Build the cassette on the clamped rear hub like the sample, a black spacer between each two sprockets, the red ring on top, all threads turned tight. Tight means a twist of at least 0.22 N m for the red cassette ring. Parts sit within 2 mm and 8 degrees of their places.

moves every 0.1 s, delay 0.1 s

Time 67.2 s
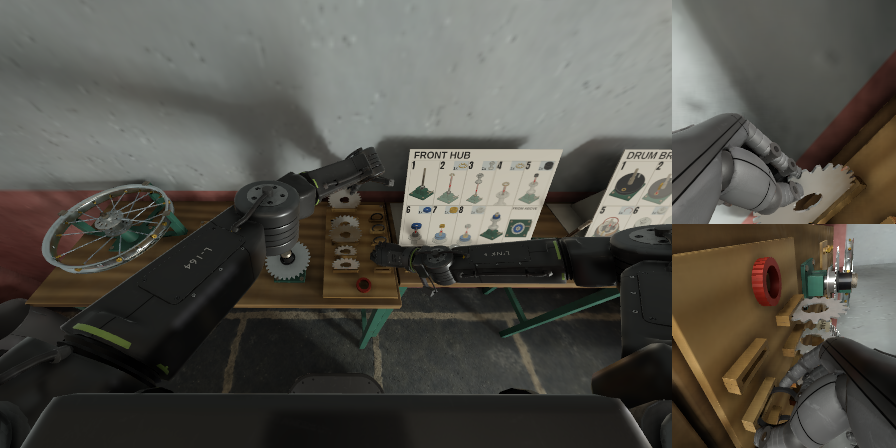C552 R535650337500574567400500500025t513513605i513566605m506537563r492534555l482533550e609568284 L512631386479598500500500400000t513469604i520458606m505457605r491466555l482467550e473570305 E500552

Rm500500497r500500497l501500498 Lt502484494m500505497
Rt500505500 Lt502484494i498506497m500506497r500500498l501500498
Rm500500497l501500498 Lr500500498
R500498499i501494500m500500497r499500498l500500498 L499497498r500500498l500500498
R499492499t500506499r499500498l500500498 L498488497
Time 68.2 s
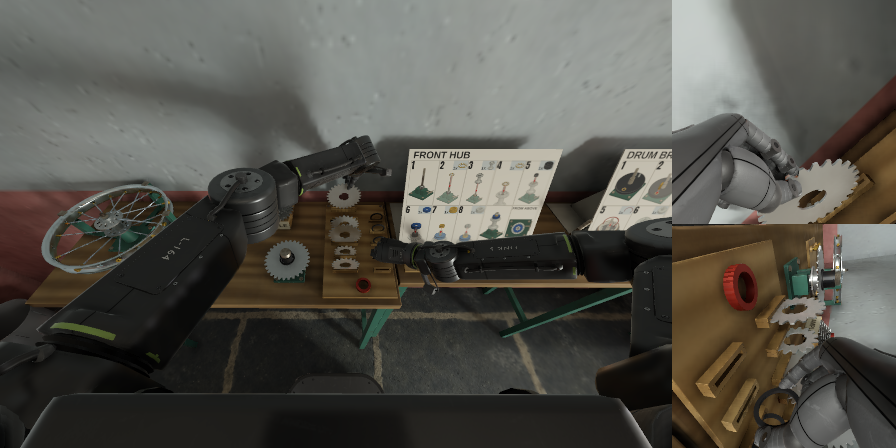C552 R533643335500577563400495506025t513513604i513564605m506537556r492534551l482533546e610563284 L508623384486599496506497400000t513467604i519457605m506457605r492466549l482467544e461565309 E500552

R484482484481519519500 L450489481487478477500e434493501
R485485484481519519500 L453492482487478476500e438495496
R485488484481519519500 L456494482487478476500e443501492
R485489485481519520500 L458496482486478476500m499508496r500499499l500499499e447507488
R484491487481519520500 L459497481486477476500e449511484
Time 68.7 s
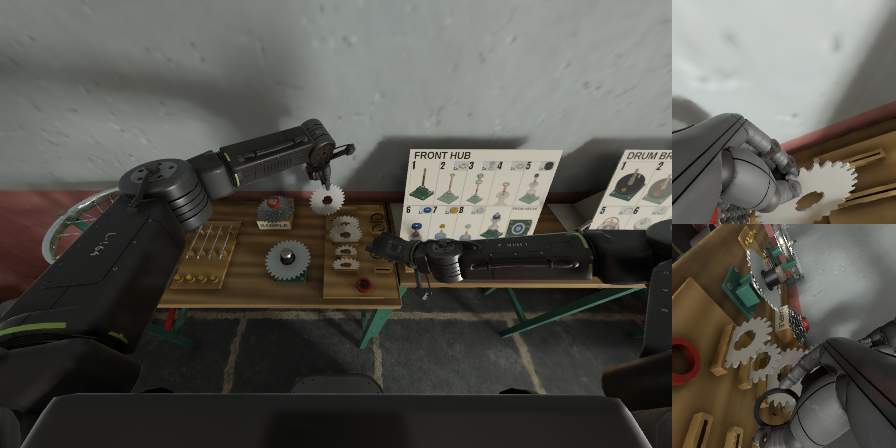C552 R528636328491591542410475535025t513513604i513564605m506537555r491535550l482534545e613562282 L491618377522596481531475408000t513467604i519457605m506457605r492465548l482466544e433563310 E500552

R483492488481519520500 L461498480486477476500e451511481
R483493488481519519500 L463498478486477476500
R483494488481519519500 L465499476487478476500
R483495489481519519500 L467500474487478476500
R483495489482519520500 L470501472487478476500
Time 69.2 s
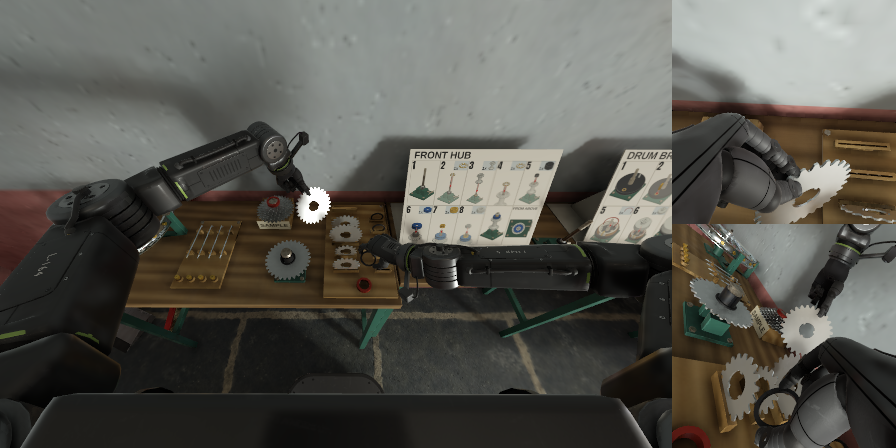C552 R520633323473594520433467566025t513513604i513564605m506537555r491535550l482534545e614568279 L477617368559577478544446428000t513467604i519457605m506457605r492465547l482465543e412568302 E500552

R483496489482519520500 L472502469486478475500
R482496489481519520500 L475503467486478475500
R481497489481520519500 L477503464487477476500
R480497489481520519500 L479503462487478476500
R479498488481519519500e490524498 L480504459487478476500
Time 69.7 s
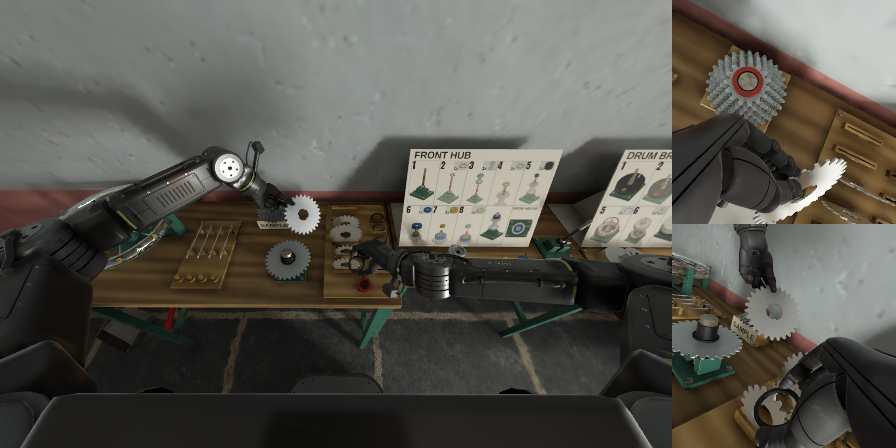C552 R512631318451587505464474590025t513513604i513564605m506537555r491535550l482534545e612577277 L467617356587548491539420454000t513467604i519457605m506457605r492465547l482465543e394574287 E500552

R477497487482519520500e488525499 L480504457487478476500
R474497485482519519500 L480505453487478476500
R473497484484517518500 L479504451487478476500
R480497488488512512500 L480504450488480478500t501484494i499506498r500499500
R489498493 L481504453490483481500
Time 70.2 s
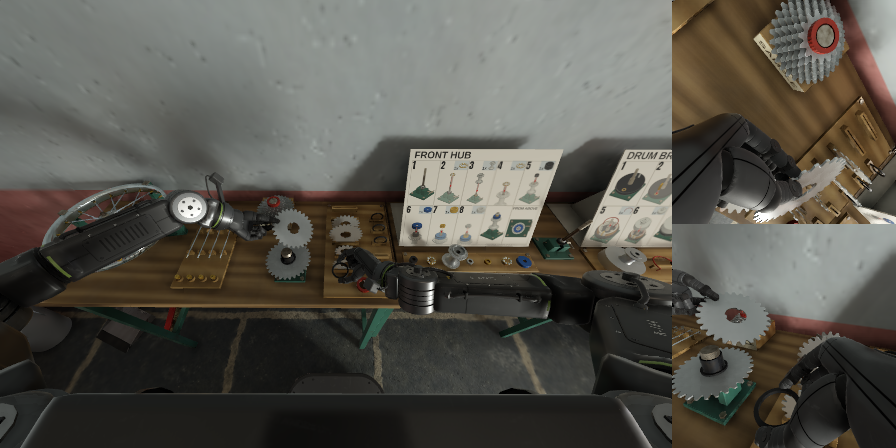C552 R502629313430571500494494600025t513513604i513564605m506537555r491535550l482534545e607588276 L459618339597517515519404481000t513468605i519457605m506457605r492465547l482465543e380574265 E500552

L487503466493489488500
hold
hold
hold
hold
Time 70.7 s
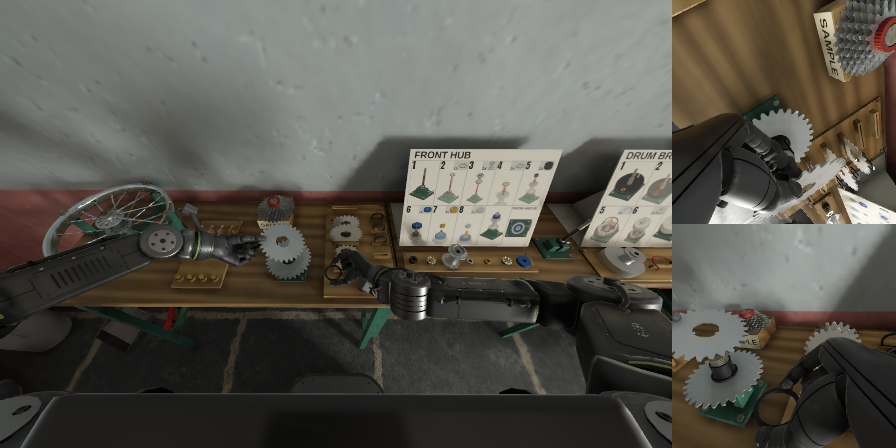C552 R499629312426567500500500600025t513513604i513564605m506537555r491535550l482534545e605591277 L454618328595502530505400492000t513468605i520457606m506457605r492464547l482465543e374569253 E500552

hold
hold
hold
R502500498 L501499498500500499500
hold
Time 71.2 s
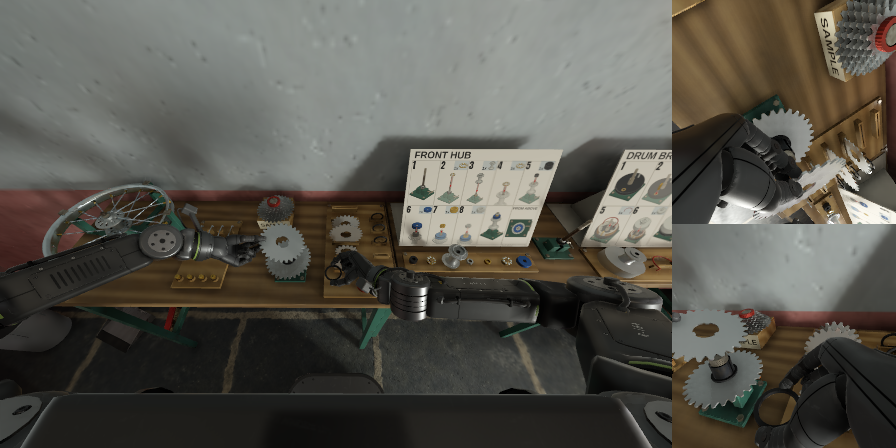C552 R499629312426567500500500600025t513513604i513564605m506537555r491535550l482534545e605591277 L454619328595502530505400492000t513468605i520457606m506457605r492464547l482465543e374569253 E500552

Lt502484493i499505498
R501500499
hold
hold
L501508499499501498500
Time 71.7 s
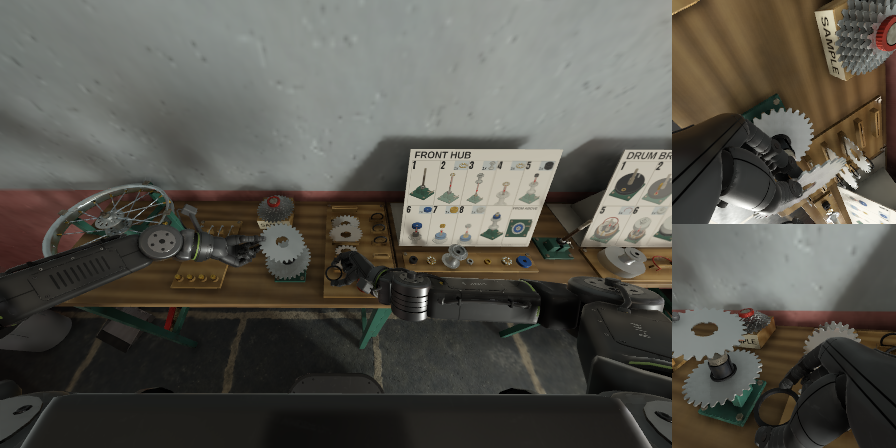C552 R499629312426567500500500600025t513513604i513564605m506537555r491535550l482534545e606591276 L454618327595502530504400492000t513468604i520457605m506457605r492464547l482465543e374569252 E500552

L501518500498502495500
L501523500497503494500
L501522500497503495500
L501517499
L501513499t502484494i499504499
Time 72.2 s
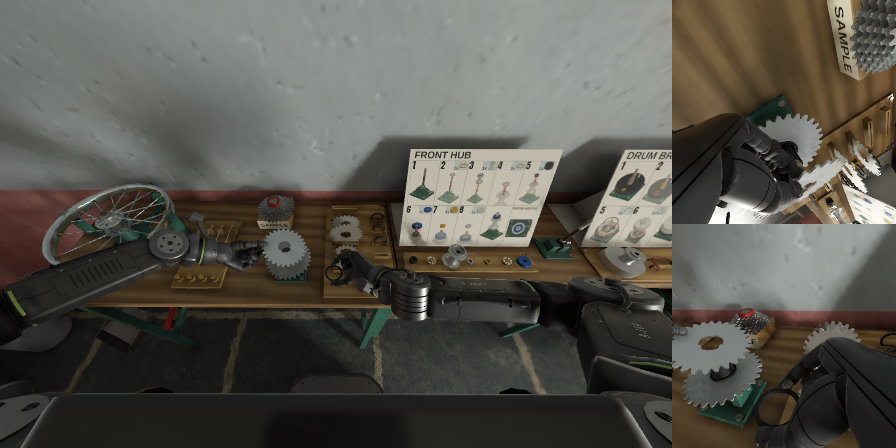C552 R499629312426567500500500600025t513513604i513564605m506537555r491535550l482534545e606591276 L454626328596497527498400495000t513468604i520457605m506457605r492464547l482465543e376574254 E500552

L501509499500500499500
L501507499
L501505499
L500505499500500501500
L500505499500500505500
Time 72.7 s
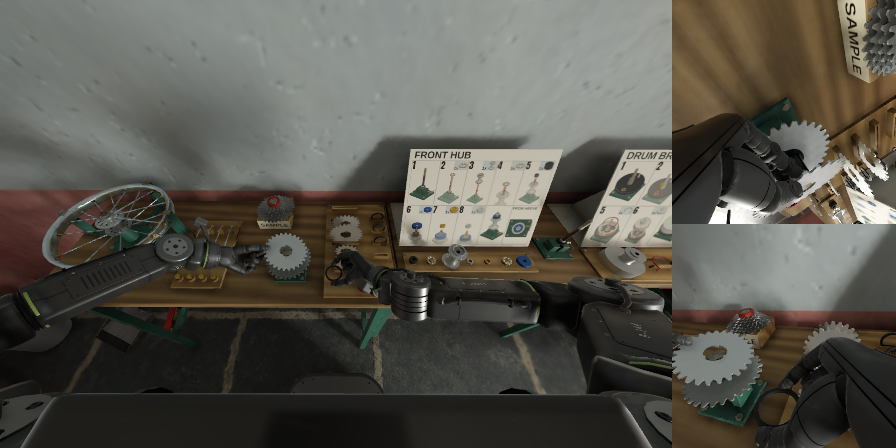C552 R499629312426567500500500600025t513513604i513564605m506537555r491535550l482534545e605591276 L454629328596496526497400495000t513468604i520457606m506457605r492464547l482465543e377577255 E500552

L501504499500500510500
L501503499500500514500
L501503499500500515500
L501503499500499516500
L501503499500499516500
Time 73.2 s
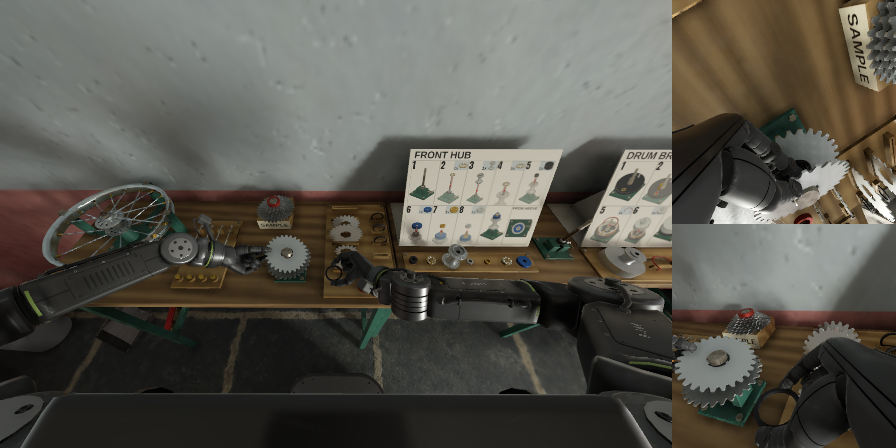C552 R499629312426567500500500600025t513513604i513564605m506537555r491535550l482534545e605591276 L454632328596511526513401496000t513467604i521457606m506457605r492464547l482465543e377575256 E500552

L501503499501500516500
L502503499501500515500
L502503499500500515500
L502503499500500515500
L502502499500500511500
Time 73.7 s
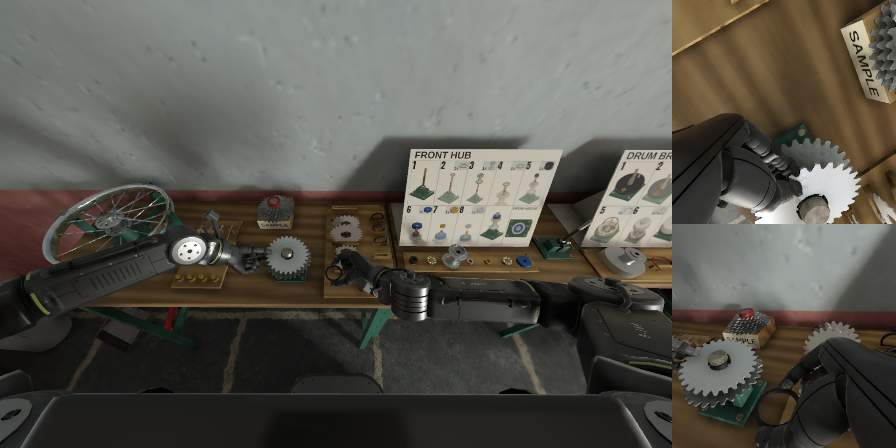C552 R499629312426567500500500600025t513513604i513564605m506537555r491535550l482534545e606591276 L454634328591532527534406495000t513467604i521457606m506457605r492464547l482465543e378573259 E500552

hold
L502500499
L502500499
hold
hold
L501499499t501492497i499503499m499504498
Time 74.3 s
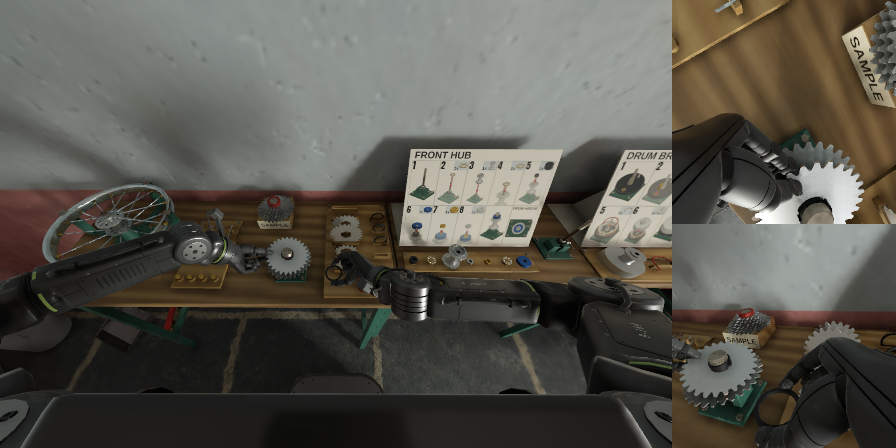C552 R499629312426567500500500600025t513513604i513564605m506537555r491535550l482534545e606591276 L454635328588539527541409495000t514466604i521456606m506457605r492464547l482465543e378574261 E500552

L500498499t501500500i500499500m500501500
L497498499t500501500m500499500
R499499500 L494499499t500501500i500498501m500498500
R491499504 L490502499t500502499i500497500m500498499
R480499510 L487504499t500502500i501494501m500497500
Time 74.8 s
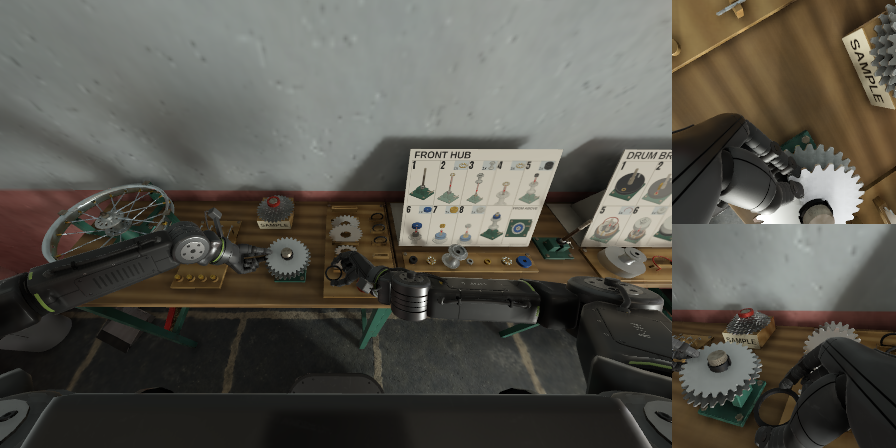C552 R499629312426567500500500600025t513513604i513564605m506537555r491535550l482534545e605591276 L452635328588539527541409495001t514469605i521455606m506455605r492464547l482465543e378573260 E500552

R467499517 L484505499t499508500i499490499m500491500r500502502l500501503
R456499522e459511530 L482502500501500501500i499489500m500491500r500502503
R450499526e452510532 L481491500502504504500t499505500i499495499m500492499r500502506l501502505
R449499526e450507531 L480479500503509508500m499497500l500500503
R453499524e452505526 L482469501505516513500i500501499
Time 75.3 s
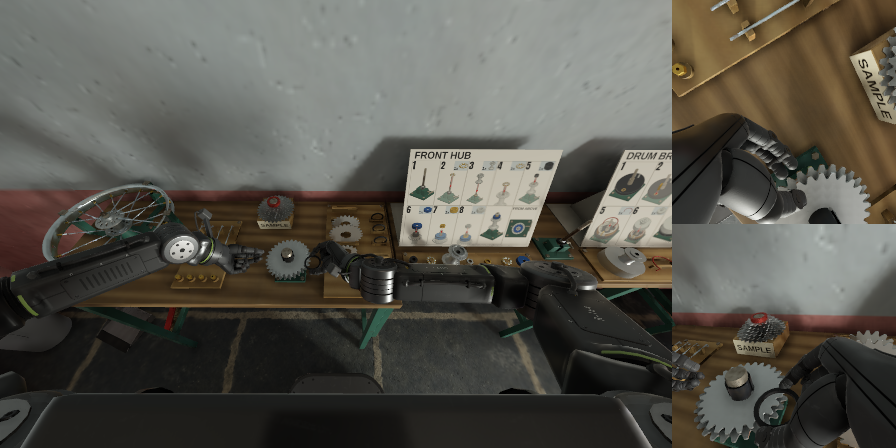C552 R483629320426567500500500600025t513513604i513564605m506537555r491535550l482534545e593595286 L446635328588540525543410493019t513476604i520444606m506445605r492466551l482467547e376571257 E500552

R459498521e458503521 L486464501507521516500m499501500r500500502l500500501
R468499517e466502516 L489461502508522518500r500500502l501501502
R476498513e474501511 L491462501508521517500
R486499507e484500506 L495472501505515512500l500500501
Re492500503 Ll500500501
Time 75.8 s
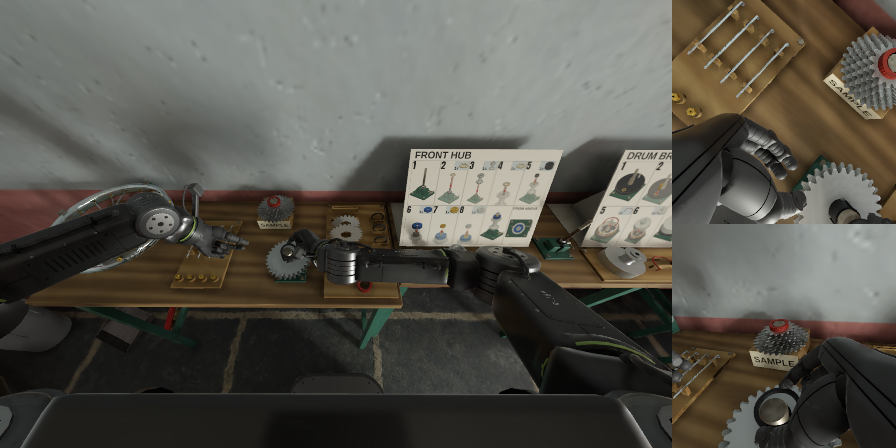C552 R468629328426567500500500600025t513513604i513564605m506537555r491535550l482534545e576597294 L439621328581558506557423471018t512476604i520445605m505445605r492466555l482467549e375565257 E500552

L500494499501503502500
hold
hold
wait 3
L501500500
hold
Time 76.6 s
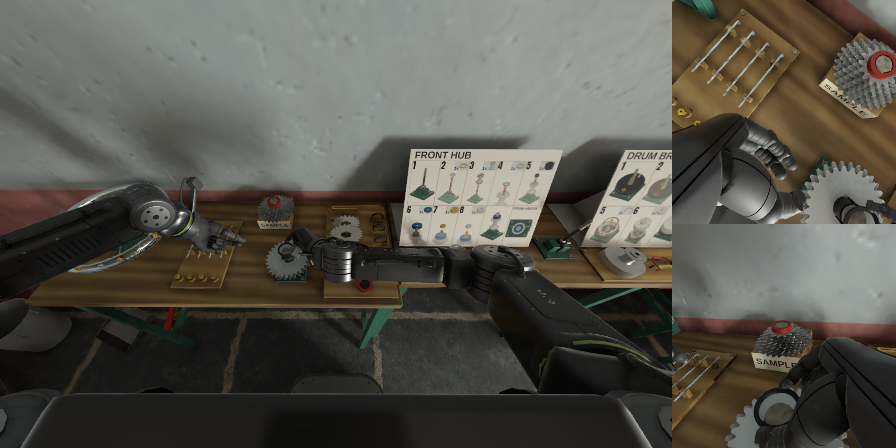C552 R467629329426567500500500600025t513513604i513564605m506537555r491535550l482534545e574597295 L439619328579561503558426467018t512476604i520445605m505445605r492466555l482467550e375564257 E500552

hold
hold
R501503499 L506493506503508507500
R500506499 L510488513506516513500
R501508499 L512485517508522518500
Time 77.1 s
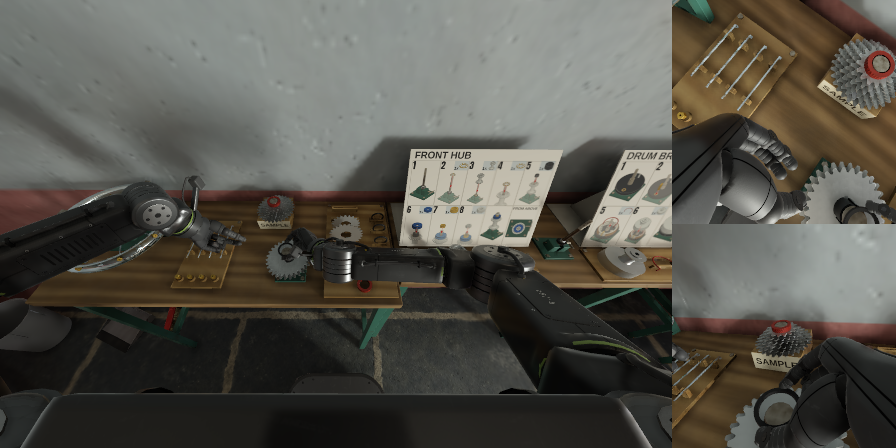C552 R467630329426567500500500600025t513513604i513564605m506537555r491535550l482534545e574597295 L439618329577563501559428464018t512476604i520445605m505445605r492466555l482467550e375564258 E500552

R501508499 L512486517509524520500e513501531
R501508499 L512486516509525521500e513495531
R501507498 L512486514509525521500e513489530
R501507499 L512487513509525521500e513484529
R501508499 L512487513509525521500e513479528
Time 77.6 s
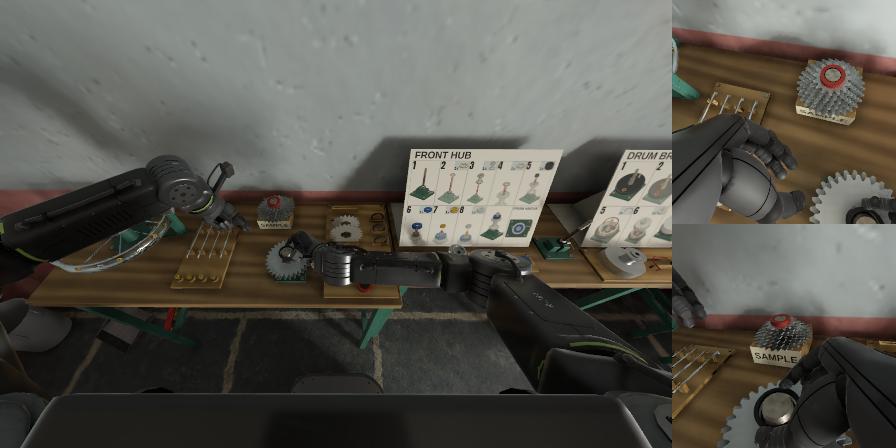C552 R467633329426567500500500600025t513513604i513564605m506537555r491535550l482534545e574599293 L443613336553583486559452435018t512476604i520445605m505445605r492466555l482467550e380564270 E500552

R501508499 L513486515509525520500e515478528
R501509499 L513485516509523519500e515476526
R501509499 L510489512506516513500
R501509499 L505493506503509507500
R501506499 L502497501501503503500
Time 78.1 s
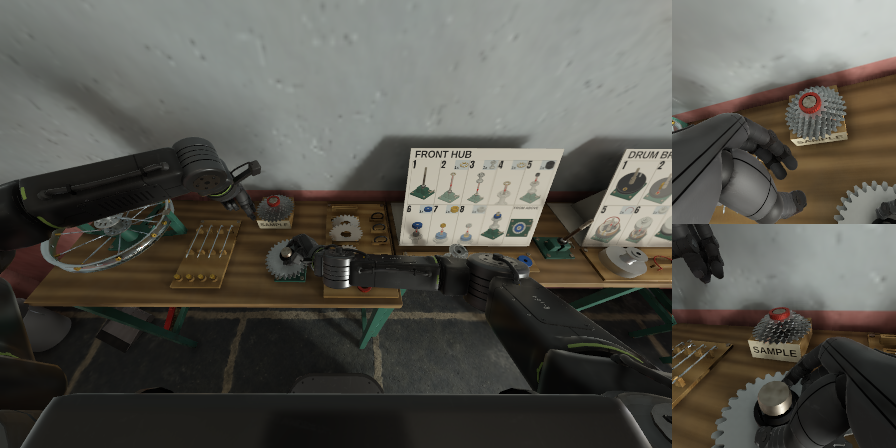C552 R467636328426567500500500600025t513513604i513564605m506537555r491535550l482534545e573600292 L446608342526595484544473414018t512476604i520445605m505445605r492466555l482467550e385555280 E500552

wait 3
Rt498504499i500495499
R500501499t499501500i500498500
Rt500499500i500501500
Rt500499500i500502500
Rt500498500i500503500
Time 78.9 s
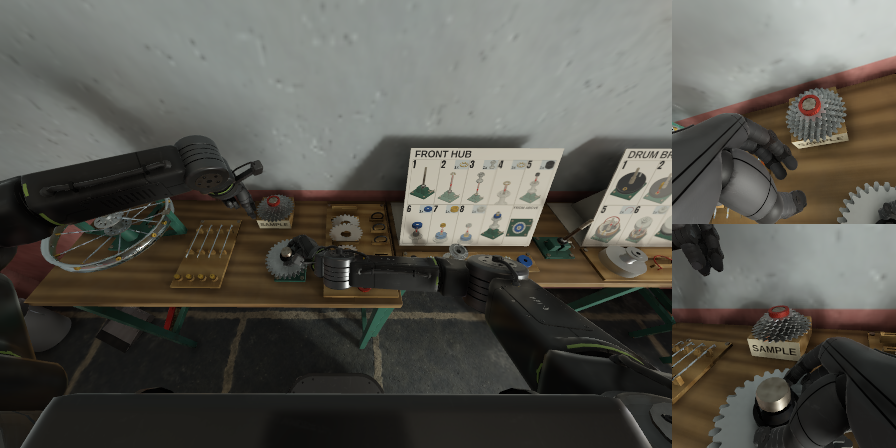C552 R467637329426567500500500600026t514512604i513564605m506537555r491535550l482534545e573601292 L447608342524596484543475414018t512476604i520445605m505445605r492466555l482467550e386554282 E500552

Rt500498500i500503500
Rt499494500i499508500m500500501r500500501l500500501
R501500499t498492500i499510500m500500504r500500502
Rt498492500i499510500m500500505r500500503l500500503
Rt498493500i499507500m500500505l500500503
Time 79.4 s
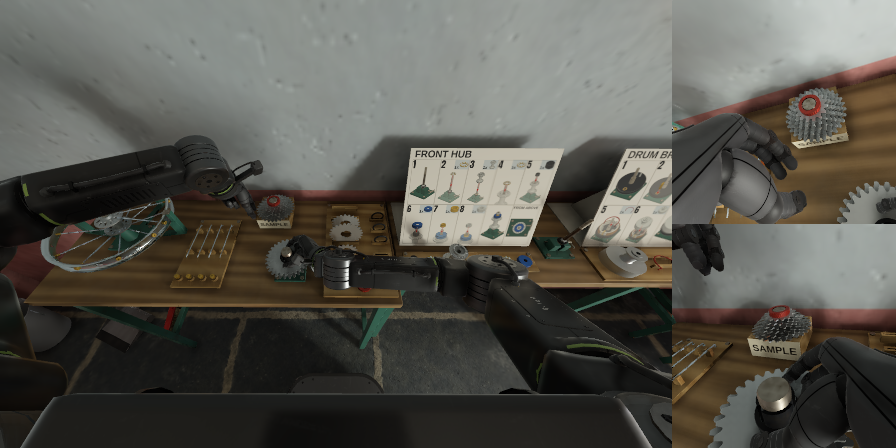C552 R467637329426567500500500600036t514506604i513572606m506537558r491535551l482534546e573601292 L447608342524596484543475414018t512476604i520445605m505445605r492466555l482467550e386554282 E500552

Ri499504499l500499503
R501500499t498500500i499501500m500500502r500499503l501499504
R501498499t499505500i500498500l501499502e500496501
R502490499t499509500i500494501m500500498r500500499l501500499e502492503
R505480499501499500500e506487506
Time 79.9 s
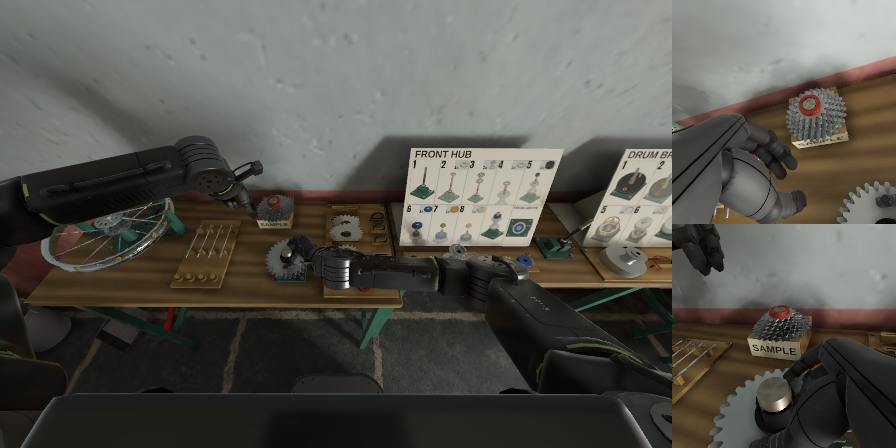C552 R467637329426567500500500600039t513504605i513576605m506537562r491534555l482533550e573601292 L447608342524596484543475414018t512476604i520445605m505445605r492466555l482467550e386554282 E500552

R517473498504496497500t500505500i500495500m500500497e518479508
R530472497508492492500t500503500i500496500m500500497r500500498l500500498e530472508
R541478497513488487500t500495500i500502499m500500503r500499502l500500502e538466506
R545486496516484484500t500495500l500500502e540464503
R544492497518482482500e537464501
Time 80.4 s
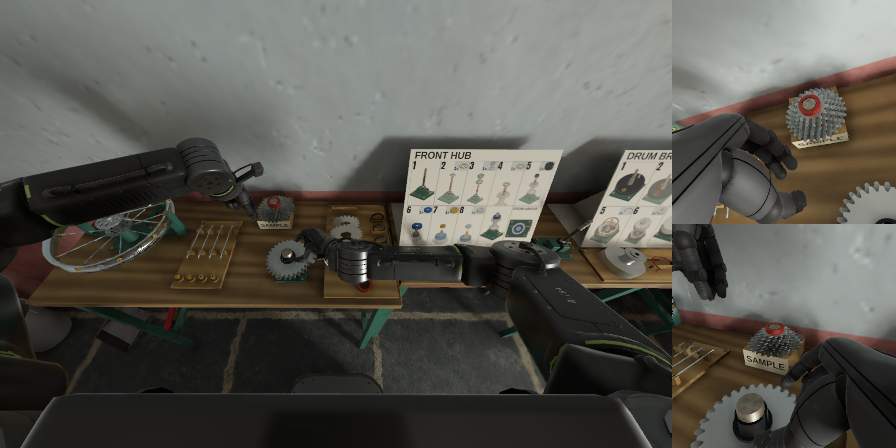C552 R477629328433574501490490599032t513509605i513571605m506537560r491534553l482533549e581593294 L447609342524596484543474414018t512476604i520445605m505445605r492466555l482467550e386554281 E500552

R541495497518481481500r500500501e533464500
R538497498518481481500e528465499
R536499500518481481500e525465499
R534501502519481481500
R533502503519481481500 L503499499
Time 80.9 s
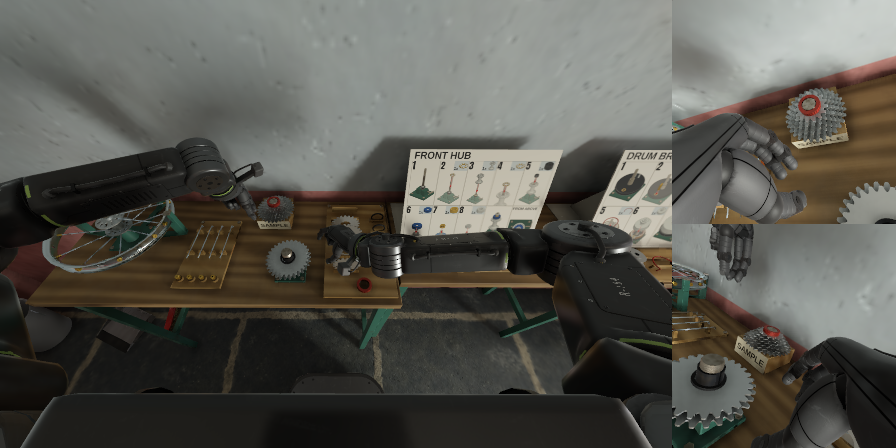C552 R494628328454588507460472587036t512506605i513573605m506537563r491533555l482533550e595578294 L447609342524596484543474414018t512476604i520445605m505445605r492466555l482467550e386554281 E500552

R532503504519481480500 L517499501501502501500e510496513
R531504505518481480500 L534499502502505503500
R530505507518481480500e507482498 L552499504503509507500e537477539
R530507509518481481500e509477498 L564500505504512509500e551466546
R530508510518481481500e506478499 L570502505505514512500e565458548
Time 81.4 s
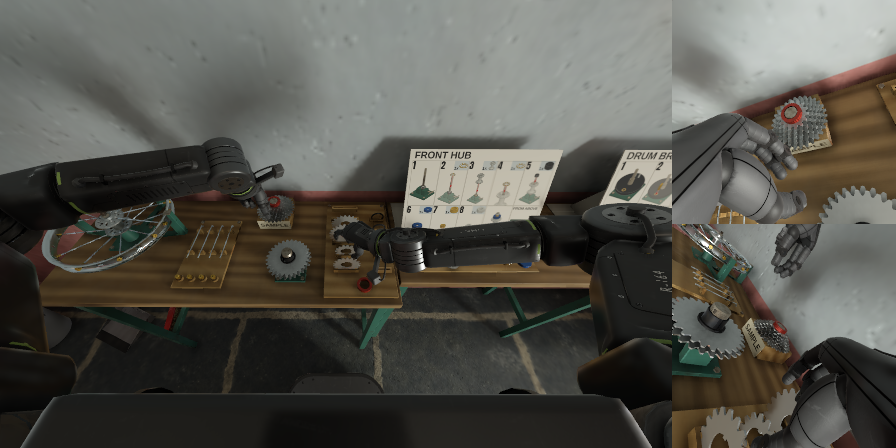C552 R507629331476594523429467563036t512506605i513573605m506537563r491533555l482533550e602567293 L458608343519597484539478410018t512476604i520445605m505445605r492466555l482467550e392552288 E500552

R530509511519481481500e505479499 L571504505506515513500e575458544
R529510511519481481500 L571508505507517514500e583460537
R529511512519481481500 L569512505507517514500e587472530
R530512513518481481500 L568516505507517514500e585488523
R532514515518482481500 L567520505506516513500e579505517
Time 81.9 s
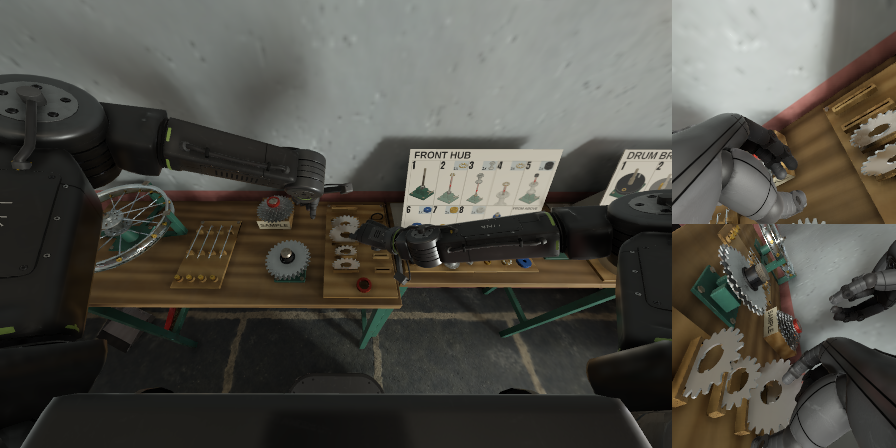C552 R520634337492589544408476531036t512506605i513573605m506537563r491533555l482533550e605560291 L486612346496600491520492402018t512476604i520445605m505445605r492466555l482467550e422536306 E500552

R534518517519482480500 L566525504505515511500e575518512
R534522518518482481500 L561530504505513510500
R528527518515485484500 L545536502504510507500
R520530516510490489500 L527539501503507504500e530542503
R511528512506495494500 L511535500e508543503
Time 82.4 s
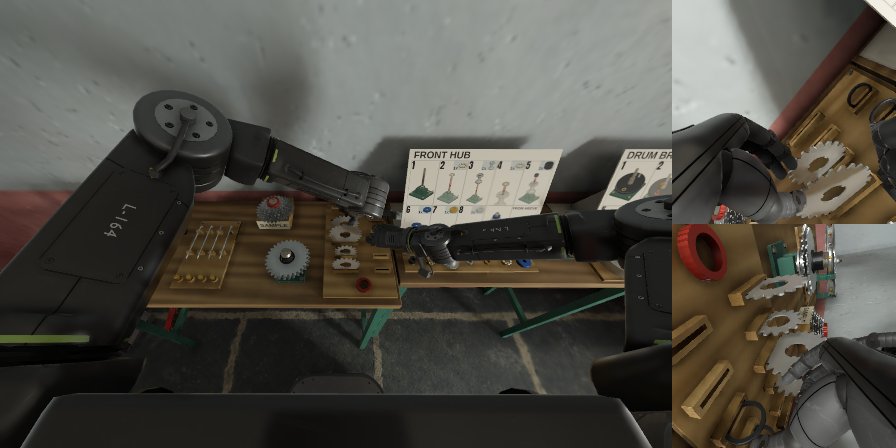C552 R533642345499576565400496504036t512506605i513573605m506537563r491533555l482533550e606560289 L510624349480598499502500400018t512476604i520445605m505445605r492466555l482467550e452541311 E500552

R504523508 L500528499
R500514504 L497516499
L497508498
hold
hold
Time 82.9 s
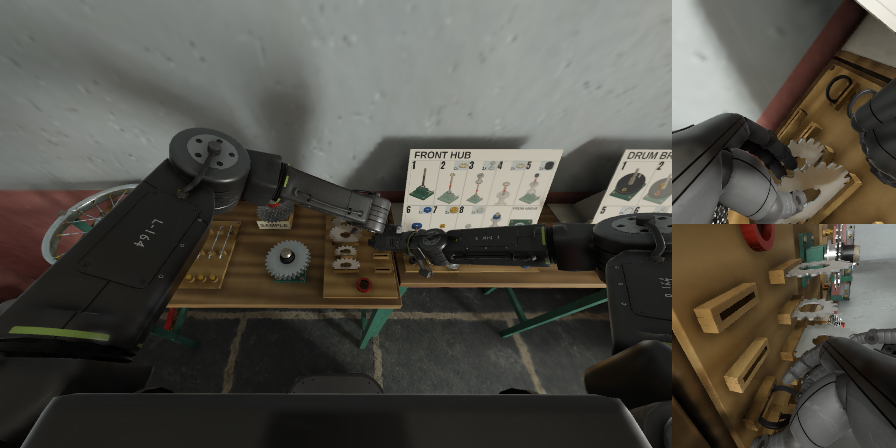C552 R535650348500574567400500501036t512506605i513573605m506537563r491533555l482533550e606568288 L512633349479598501499501400018t512476604i520445605m505445605r492466555l482467550e455553311 E500552

hold
hold
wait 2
R498499499 L497499499
R497499499
L497499499
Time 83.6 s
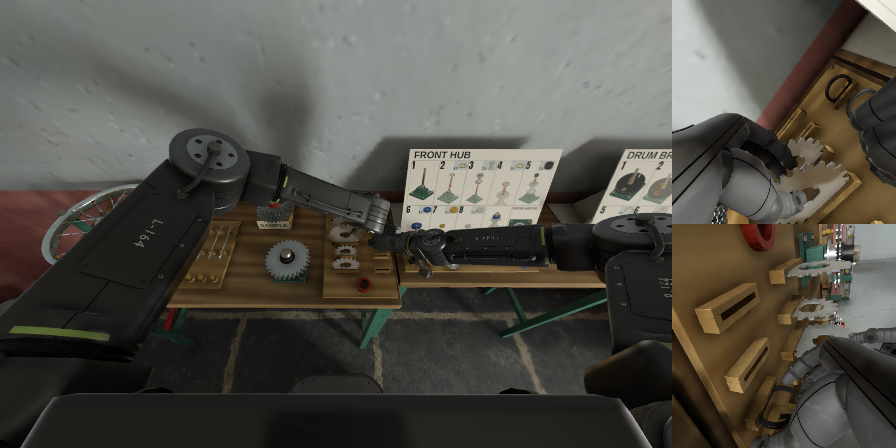C552 R535650348500574567400500501036t512506605i513573605m506537563r491533555l482533550e605568289 L511633349479598501499501400018t512476604i520445605m505445605r492466555l482467550e454553312 E500552

hold
hold
hold
R500499499 L501499500
L502499501499499500500
hold
